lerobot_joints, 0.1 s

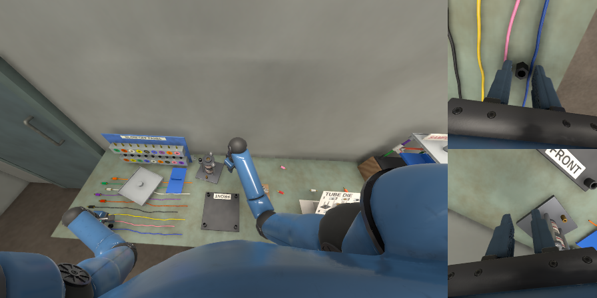R joints -11 8 109 0 -112 -19, 482 -134 187, 9 2 -100, -51 86 -3, 28. L joints 52 14 71 0 -85 25, 352 560 20, 0 0 -100, -97 23 0, 31. Torso joints 785. Base. Camera 103 -13 901, 58 -11 -81, -19 -98 0
{"right_j1.pos": -11.5, "right_j2.pos": 8.4, "right_j3.pos": 109.2, "right_j4.pos": 0.0, "right_j5.pos": -112.2, "right_j6.pos": -19.2, "right_grip.pos": 30, "left_j1.pos": 51.8, "left_j2.pos": 14.2, "left_j3.pos": 71.2, "left_j4.pos": 0.2, "left_j5.pos": -85.4, "left_j6.pos": 25.1, "left_grip.pos": 33, "t1.pos": 784.6, "forward.pos": 0.0, "left.pos": 0.0, "turn_left.pos": 0.0}

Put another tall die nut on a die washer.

{"right_j1.pos": -11.5, "right_j2.pos": 8.4, "right_j3.pos": 109.2, "right_j4.pos": 0.0, "right_j5.pos": -112.2, "right_j6.pos": -19.2, "right_grip.pos": 30, "left_j1.pos": 51.8, "left_j2.pos": 14.1, "left_j3.pos": 71.3, "left_j4.pos": 0.2, "left_j5.pos": -85.3, "left_j6.pos": 25.3, "left_grip.pos": 8, "t1.pos": 784.6, "forward.pos": -0.2, "left.pos": 0.0, "turn_left.pos": 0.0}
